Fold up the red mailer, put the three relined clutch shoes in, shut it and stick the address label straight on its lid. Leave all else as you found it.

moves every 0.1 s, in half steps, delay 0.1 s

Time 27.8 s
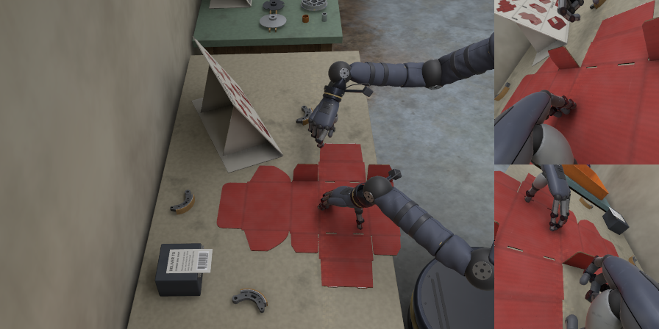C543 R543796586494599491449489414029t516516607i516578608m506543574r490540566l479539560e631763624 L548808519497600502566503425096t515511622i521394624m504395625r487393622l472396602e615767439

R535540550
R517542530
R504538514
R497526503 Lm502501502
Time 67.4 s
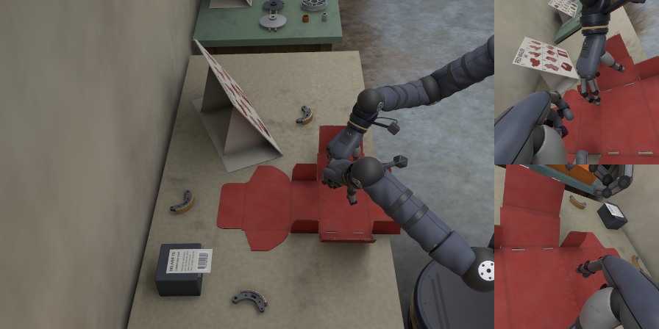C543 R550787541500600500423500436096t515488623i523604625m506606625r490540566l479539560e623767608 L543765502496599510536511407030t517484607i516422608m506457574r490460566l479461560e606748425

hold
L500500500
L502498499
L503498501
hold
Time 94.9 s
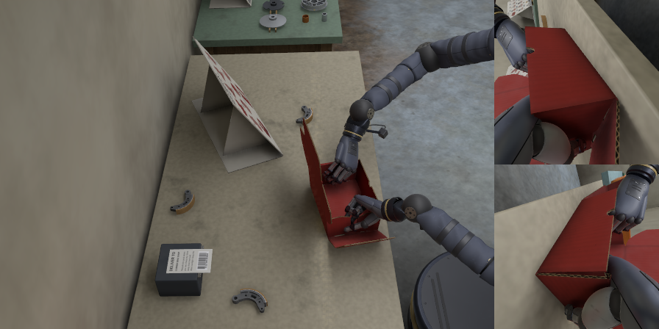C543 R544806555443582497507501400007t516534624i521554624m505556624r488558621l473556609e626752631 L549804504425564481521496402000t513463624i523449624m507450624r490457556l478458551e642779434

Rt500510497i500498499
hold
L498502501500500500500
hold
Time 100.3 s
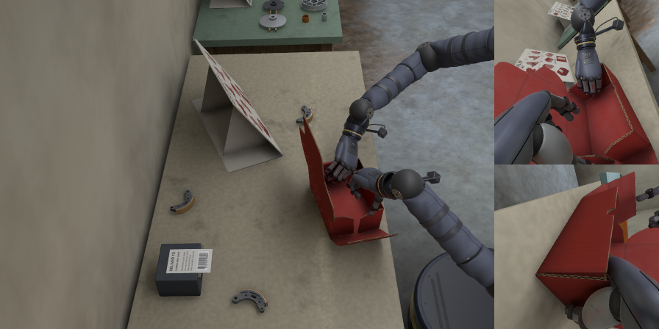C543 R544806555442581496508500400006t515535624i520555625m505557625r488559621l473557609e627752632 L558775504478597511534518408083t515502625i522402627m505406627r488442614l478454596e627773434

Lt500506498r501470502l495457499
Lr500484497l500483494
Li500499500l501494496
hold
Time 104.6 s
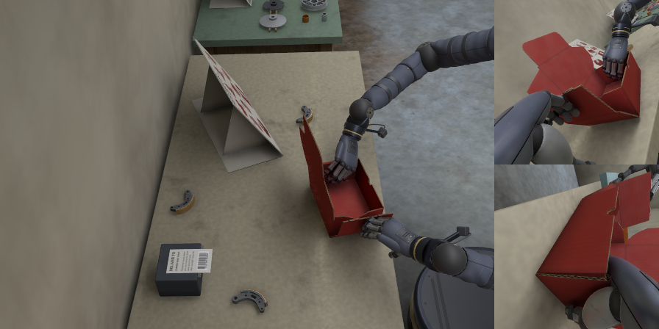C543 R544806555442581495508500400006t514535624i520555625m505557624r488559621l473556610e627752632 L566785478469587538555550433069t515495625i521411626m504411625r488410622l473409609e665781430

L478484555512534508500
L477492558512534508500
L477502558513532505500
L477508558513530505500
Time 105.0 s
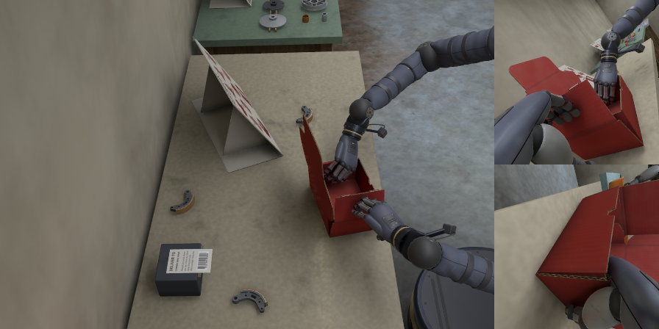C543 R544806555442581495508500400006t514535624i520555625m505557624r488559621l473556610e627752632 L561781491475582552535557426069t515495625i521411626m504411625r488410622l473409609e652781432

L479516557513528505500
L480524555513524505500
L486526548510514502500
L490524537
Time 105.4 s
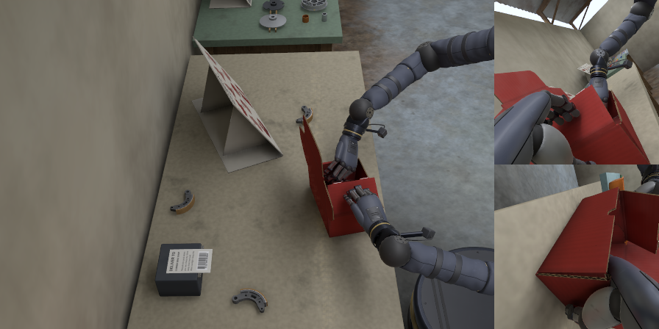C543 R544806555442581495508500400006t514535624i520555625m505557624r488559621l473556610e627752632 L557784503484575564518566427069t515495625i521412626m504411625r488410622l473409609e641781440

Rt499511496m500499500 L496514521500502500500
Ri500496499 L499506507
Rl500498499
hold
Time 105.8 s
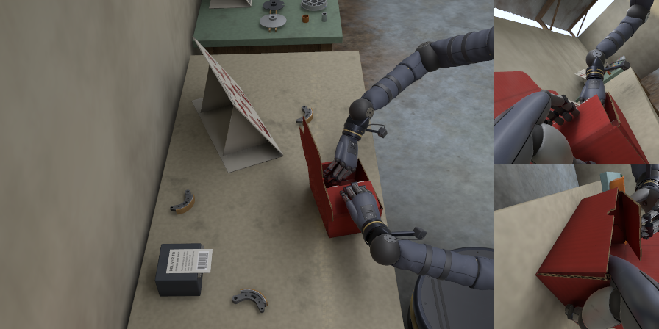C543 R544806555442581496507500400006t515535624i520555625m505557625r488559621l473556610e627752631 L556787508486574566515567428069t515495625i521411626m504411625r488410622l473409609e639782444

L499502503496500500500t500498500i500504500m500504501r500504500l500505501
Rl500499500 L495508509482498499500t500490500i500511500m500512500r500512500l500513501
L490514513470498500500i500511500m500512500r500512500l500513500
Rl501499500 L490522513463498501500t500502500i500511500m500512500r500512500l500510499
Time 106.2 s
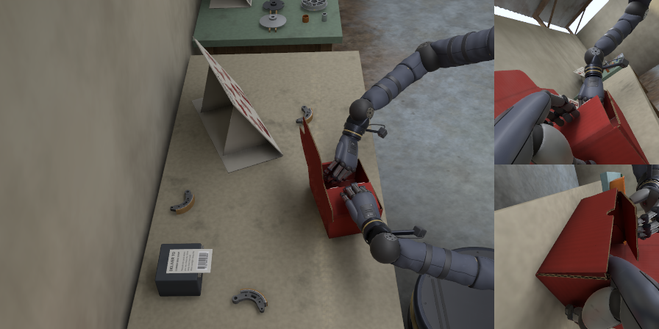C543 R544806555442581496507500400006t514534624i521554625m505556625r488559621l472556610e627752631 L556788509486577562516563424064t515494625i521416626m504414626r488415622l473416610e638781443

Ri500497499 L491528510462500504500t500496500i500501500m500500499r500503500l500499500
L492532508462498504500t500494500l500497500
L491532504463496505500t500489499i500500499m500500499r500501500l500501500
L495534502465496509500t500492499i500504499m500502500l500503500
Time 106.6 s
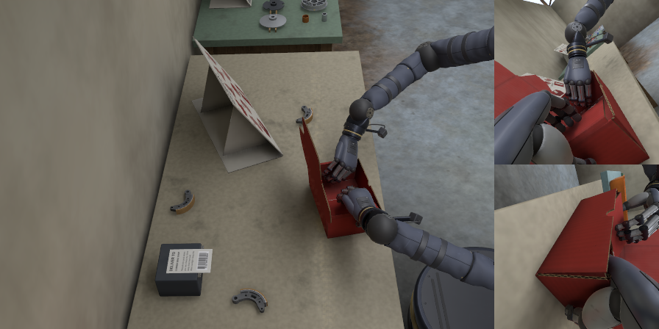C543 R544806556442582497507501400006t514534624i521554625m505556625r488559621l473556610e626752631 L554794510484591538516541410055t516491625i521421626m504420625r488424622l473421609e633779441

L495534502465496511500i500506499m500504500r500504500l500503500
L495532502466494513500t499495500i500506500m500504500r500504500l500503500
L496526502470494516500t500495500i500505500m500504500r500504500l500503500
L497520499477494517500t500493500i500505500m500504500r500503500l500503500
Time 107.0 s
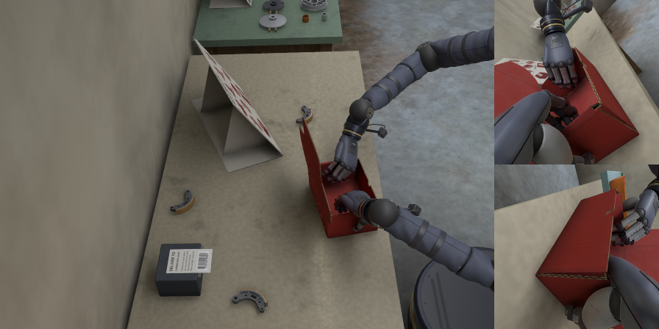C543 R544806556442582496507501400006t515534624i521554625m505556625r488559621l473556610e626752631 L552801509476596513517517403045t516485624i521426625m504424625r488428622l473425609e631777440

L498514496483496516500t500491499i500505500m500504500r500503500l500503500
L499508498490498511500t500490499i500505500m500504500r500503500l500504500
Rl500499499 L498504501t500490498i500506499m500504499r500504500l500504500
Rt500512496 Lt500489499i500507499m500504500r500504500l500504500
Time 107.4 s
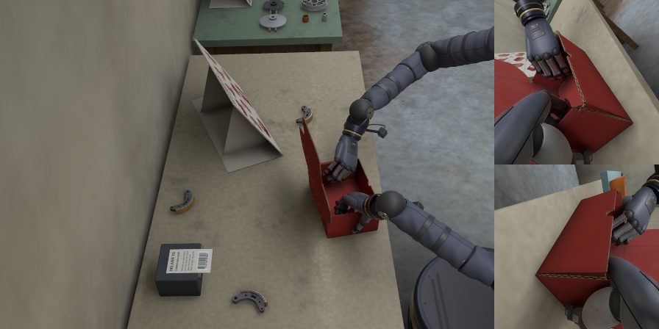C543 R544806556442581496507501400006t514534624i521554625m505556625r488559621l473556610e626752631 L552804508466594499519506402035t515480624i521430625m504429625r488432622l472429609e632778440

Lt501488498i500508499m500504500
Ri500498499l500501500 Lt501486498m500504500r500502500l500502500
Lt501490498i499506499m500502500r500502500l500502500
Rl500499500 L498502501t501486497i499508498m500502499
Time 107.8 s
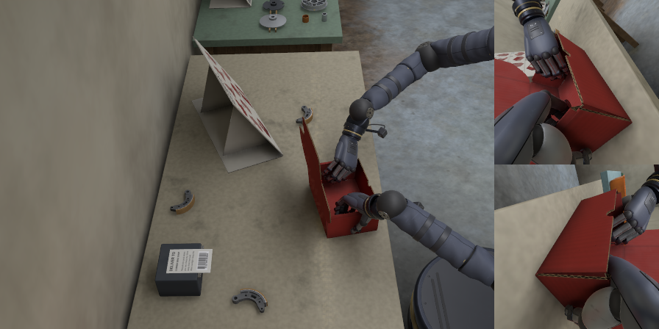C543 R544806556442582497507501400006t515533624i521554625m505556625r488559621l473556609e626752631 L552804508465594498519506402030t515478624i521433625m504433625r488436622l472433609e632778440

Rl500499500 L497506499t502483496i499509498m500503499e505506507
L497510497t502480495i500511497m500505499r500503500l500502500e506506504
L497508497t503480495i500512497m500505499r500504499
L498506496t503480495i500512497m500505499r500505498l500502500
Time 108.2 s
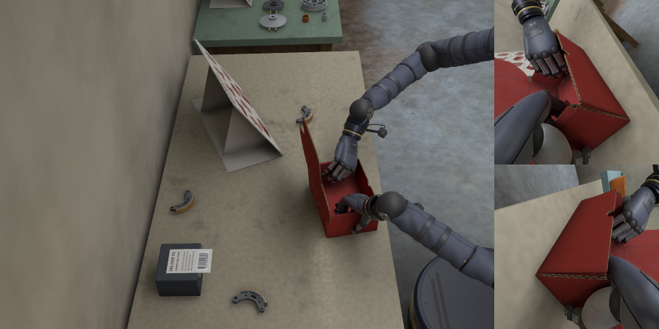C543 R544806556442581497507501400006t515533624i521554625m505556625r488559621l473556609e626752632 L552804507465594498519506402025t515475623i521435625m504435624r488437622l472435609e633779441

L498506496t503481495m500505498r500505498
L498504496t503481495i499512496
L498504496t504481495i499512496m500505498
L498504496t504479494i499515495m501507498r501505498l500503500
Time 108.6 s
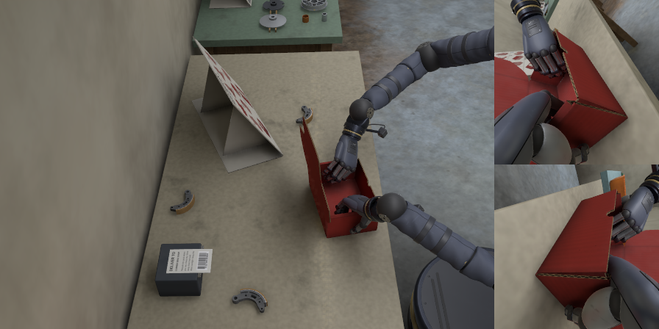C543 R544806556442581497507501400006t515533624i521554625m505556625r488559621l473556609e626752632 L552805506465594498519505402019t514471623i522437625m504437624r487438621l472437609e633779440

L498504496t504479494i499515495m501508498
L498504496t504479493i499515495m500508498r501505498l500503500
L499502498t504479492i499515494m500508497
L499502498t505477492i499517494m500509496r500505498l501503500
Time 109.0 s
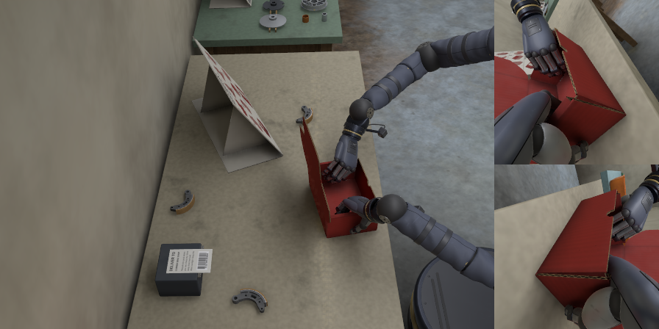C543 R544806556442581497507501400006t515533624i521554625m505556625r488559621l473556609e626752632 L552805505465594498519505402012t515467622i521440625m504439624r488440621l472440609e633778439

Lt505477491m500510496r500505498l501503499
Lt505476491i498517493r500505498
Lm501509496
hold
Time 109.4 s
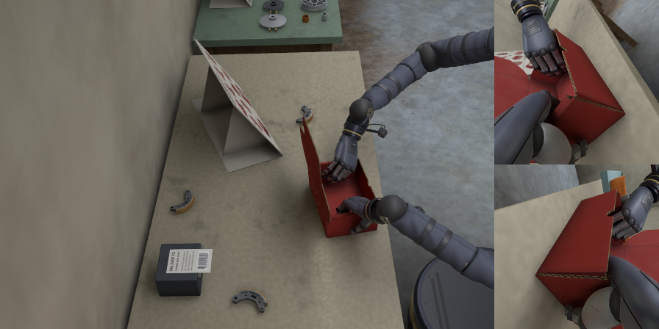C543 R544806556442581497507501400006t515533624i521554625m505556625r488559621l473556609e626752632 L552805505465594498519505402009t515466622i522442625m503441624r488441621l472441609e633778439

hold
L499504498498498514500t505479492i499514494m500508496
L499506498494496527500t505484495i499511496m500507497r501504499
L502506499491496528500t504489497i499509497m500506497l500501500
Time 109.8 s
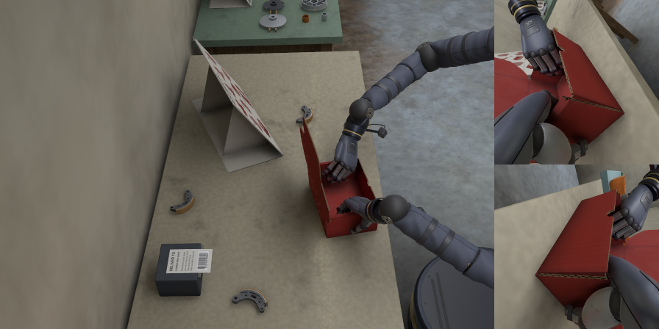C543 R544806556442582497507501400006t515533624i521554625m505556625r488559621l473556609e627752632 L552805505459591497519505402009t515465622i521442625m504441624r487441621l472441609e634779439

Rt500513496 L500510500490494526500t504492498i500508497r500503499
L497520499490494522500t504493498m500505497
L497526499489494516500t503494499i500506498m500504498
L497530499490494507500i499504499m500502499
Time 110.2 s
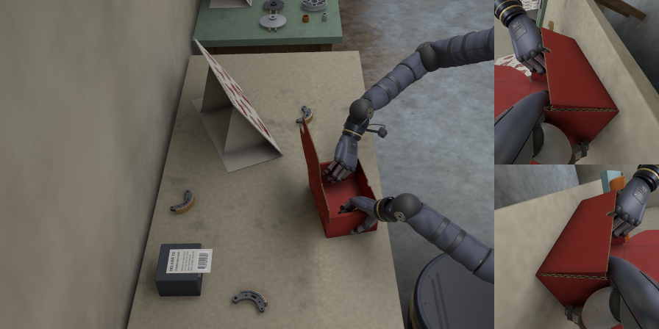C543 R544806556442581497507501400006t515534624i521554625m505556625r488559621l473556609e626752631 L551806505445583489522501402008t516467623i521444624m504443623r487442620l472442609e641781439

L497534499490494502500t500491498m500501501r500499501
L497532499492496501500i500502500
L498526496
L498510496502504505500t501492498
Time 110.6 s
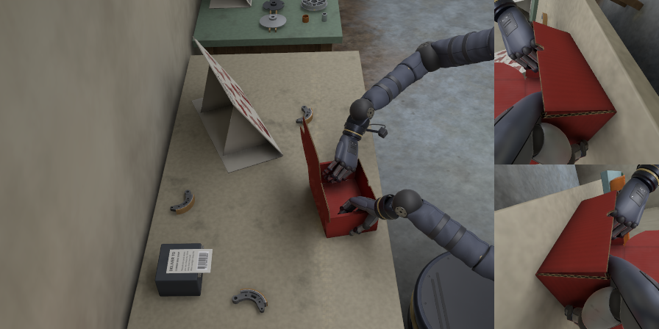C543 R544806556442581497507501400007t515533624i521554625m505556625r488559621l473556609e626752631 L551807505445582482525496403006t515466623i520446624m504444624r487442621l472442609e641782442

L498496496507508506500
L498494496507506506500t501493498
Li500502499
Lt500491498i500503499m500502500
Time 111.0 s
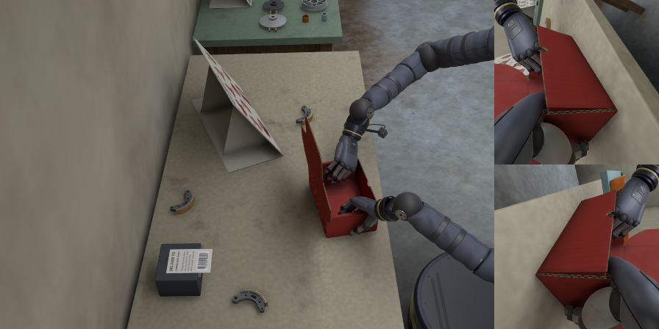C543 R544806555442581497507501400006t515534624i521554625m505556625r488559621l473556609e627752632 L551806505444582487522500403007t516467623i521446624m504444624r487442621l472442609e641782439

hold
Rt501513496 L498500501
R502504499498500501500 L496500500501504502500t500490497i500504499
R505504502498504501500 L492500501501508502500
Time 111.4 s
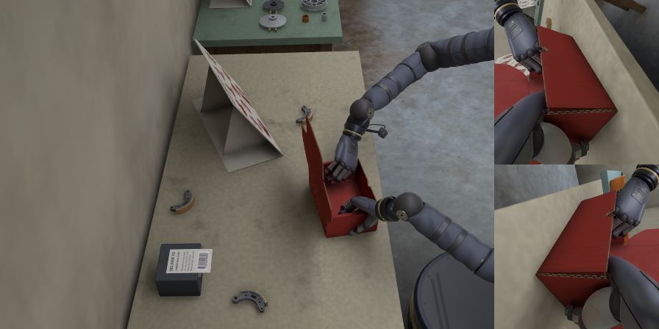C543 R544806555442581497506501400006t515534624i521554625m505556625r488559621l473556609e627752632 L551806505443581487522500402006t516467624i521446624m504444625r487442621l472442609e642782439

R508504503497508499500 L486502504503514501500m500502499
R512504503497512499500 L483502505503516501500
R514504502496514502500 L483500505503518501500t499489497
R514504502496514502500 L483502505503518501500
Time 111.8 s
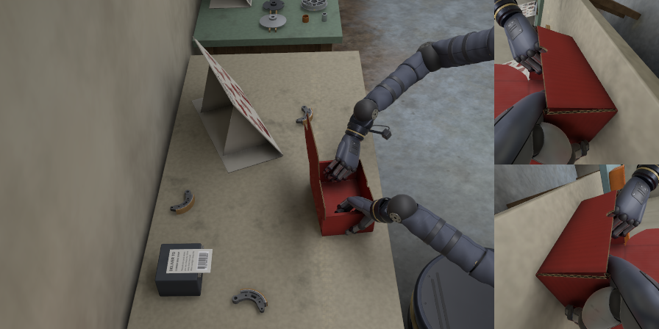C543 R545806557442581502498501400006t514534624i521554625m505556625r488559621l473556609e628753632 L548806505442581492514500401006t516467624i521447624m504445624r487442621l472442609e638780438

R514504502498514501500 L481502506501518502500m500501500
R512504503498514501500 L481500506501516502500
R510504502496510502500 L485500505503514501500
R507504501496506502500 L490502502503510501500
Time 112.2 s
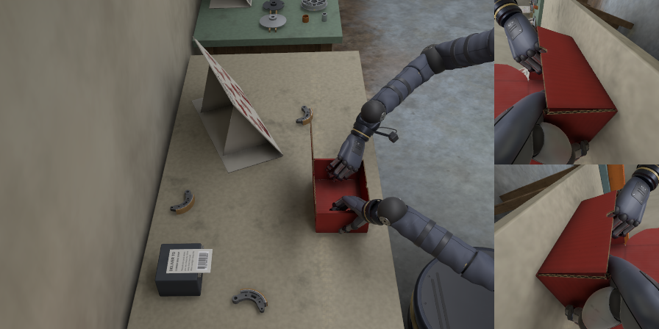C543 R547806558442581508487501401006t514534624i521554625m505556625r488559621l473556609e632755633 L544806507442581498502500400006t516467624i521447624m504445625r487442621l472442609e632777436

R506504499t502513496
R504504498498500501500 L498500501
R504504498 Li499503499
hold
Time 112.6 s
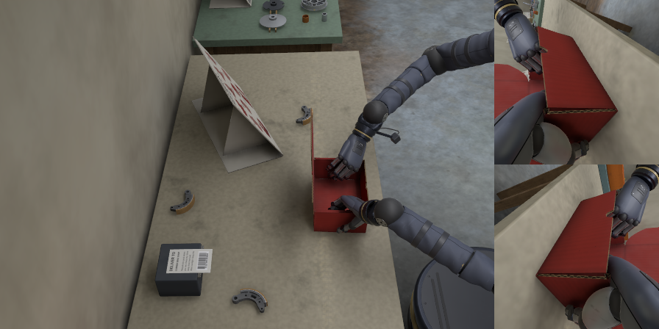C543 R548806558443581510484500401006t514534624i521554625m505556625r488559621l473556609e633757633 L544806507442581500500500400006t516466624i521446624m504445625r487442621l472442609e631776435

R500500500500500500500
Rt503513496
hold
hold
Rt502511496 Lt499491497i500503499
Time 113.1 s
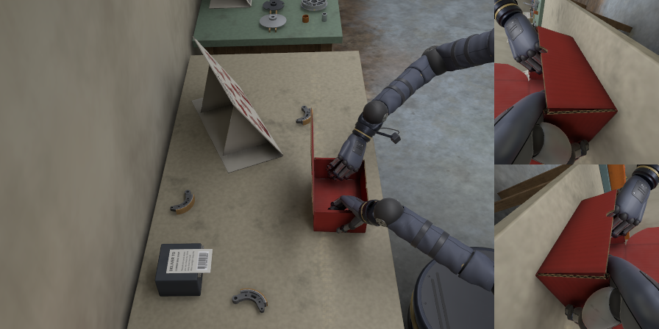C543 R548806558443582511483501401006t514534624i521554625m505556625r488559621l473556609e633757633 L544806507442581500500500400006t515466624i521446625m504445625r487442621l472442609e630776435

Rt501504499i500499500 Lt500496499i500501500m500501500
Rt500499500i500501500m500501500l500501500 Lt500501500i500499500m500499500
Rt500498500i500502500m500502500r500502500l500502500 Lt500502500i500498500m500498500r500498500l500498500
Rt500498500i500503500m500504500r500504500l500504500 Lt500503500i500497500m500496500r500496500l500496500
Rt500497500i500504500m500505500r500505500l500505500 L499502498t500503500i500496500m500496500r500495500l500495500
Rt501490500i500513500m500511500r500510501l500510500 Lt500509500i500487500m500488500r500490500l499488500
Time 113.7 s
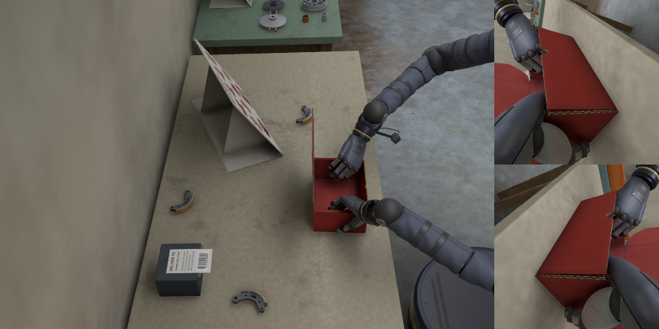C543 R548806558443582510483501401011t514531624i521556625m505558625r488561621l473558609e633757633 L544806507441581501499500400011t515469624i521444625m504442625r487440621l472440609e630776436

Rt501489500i500514501m500512501r500510501l499514500 Lt500509500i500486500m500487500r500490500l499487500
Rt501494500l500512500 Lt500506500l500490500
Ll501496500
hold
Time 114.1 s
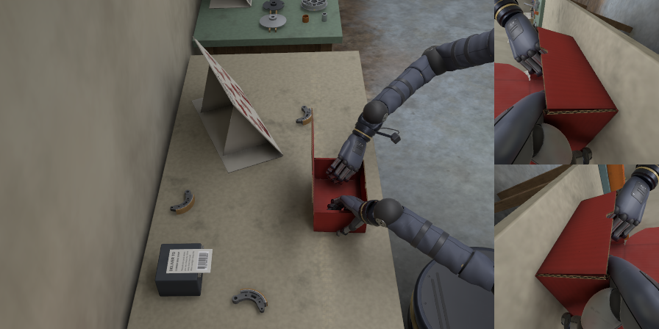C543 R548806558443582510483501401034t515521624i521570626m505571625r488572622l472572609e633757633 L543806507441581501499500400033t515478624i521430625m504429625r487429621l472427609e630775435

Li500499501
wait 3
R500496500498498501500 L500496500
R498490501497496503500 L497488499503504501500
R494476501497494503500 L495472498
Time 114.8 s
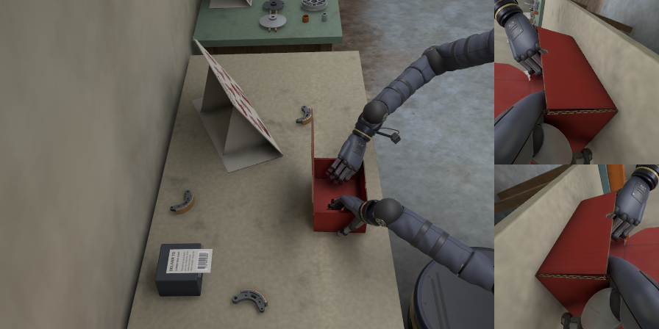C543 R548806558443582510484501401035t515522624i521571626m504572626r488572622l473575609e633756633 L544805507442581500499500400036t515479624i521428626m504428625r487428621l472426609e630775435

R491462500498492501500 L493460499502504499500
R490446502495496493500 L494444501503500492500
R492432506492502486500 L494428496504494485500
R502414510490512476500 L502412490507486475500
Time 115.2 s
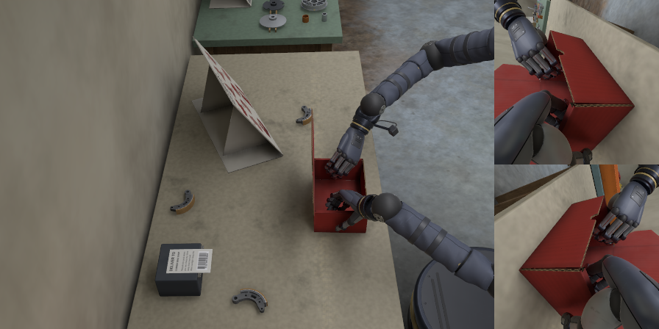C543 R546798558443582506488498401035t515522624i521571626m505572626r488572622l473575609e631752635 L542797507443582503498502400036t515479624i521428626m504428625r487428621l472426609e627773434

R515402513488520468500 L512398482508478468500
R534402518486530469500 L521394473510468469500
R554408522485536472500 L530400465511462475500e485484491
R566416532488542477500 L528422450510456483500
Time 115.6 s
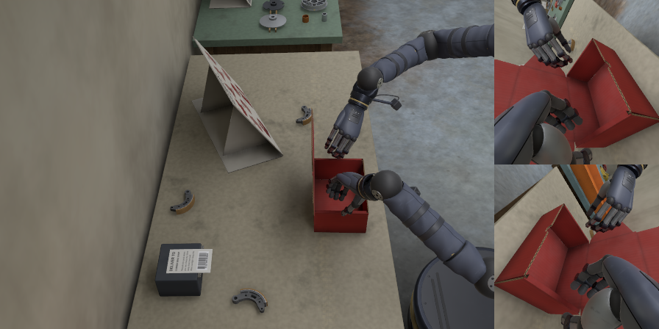C543 R550779561461592504473493404035t515522624i521571626m505572626r488572622l473575609e628744639 L545777503461592501514507401036t515479624i521428626m504428625r487428621l472426609e619767433

R569426542489546479500 L521448434509452485500
R559442559489550479500 L504480415509450485500
R546456576489552479500 L489506400509448485500
R539468590490552478500 L480522391508448488500
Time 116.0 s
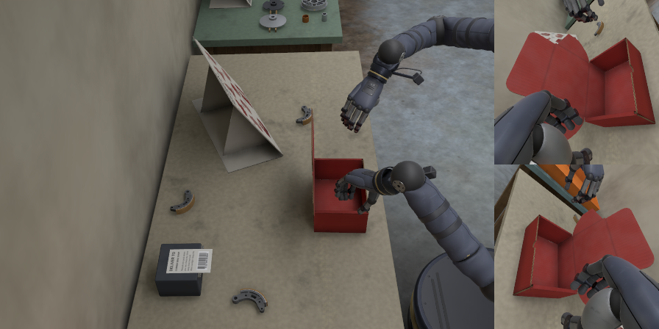C543 R564763571478597505442492419035t515522624i521571626m505572626r488572622l473575609e636737648 L550765489472596497548511413036t515479624i521428626m504428625r487428621l472426609e622766428

R537478599490550478500 L477528388508448488500e542506471
R542488601490542482500 L477526388508448488500e534504478
R549500601492532486500 L479524387508450488500e529500481
R554510594496520491500 L476520386508450488500
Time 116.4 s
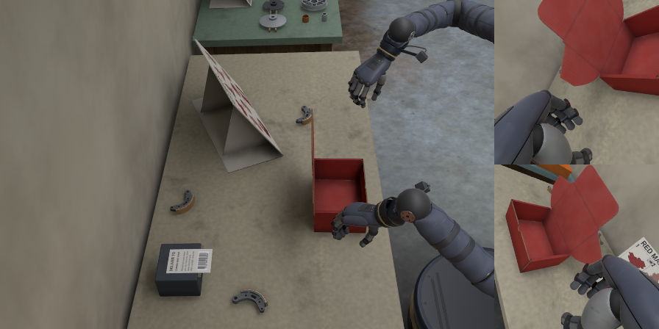C543 R573758591495600503416497446035t515522624i521571626m505572626r488572622l473575609e653726658 L546770465484599495578510439036t515479624i521428626m504428625r487428621l472426609e630767421

R558516586498512495500 L475518384507448486500
R547514567498508496500 L478514390508450488500
R531510545 L479512398506454489500
R515506524499502498500 L482510419505462491500
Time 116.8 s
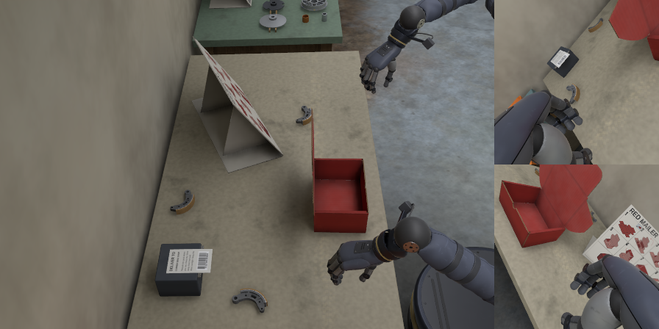C543 R585760609499600500410499456035t515522624i521571626m505572626r488572622l473575609e674707662 L541774441495600497596504472036t515479624i521428626m504428625r487428621l472426609e634765417

R504502509 L485506446504474494500
L492502473501488497500
hold
L502500499
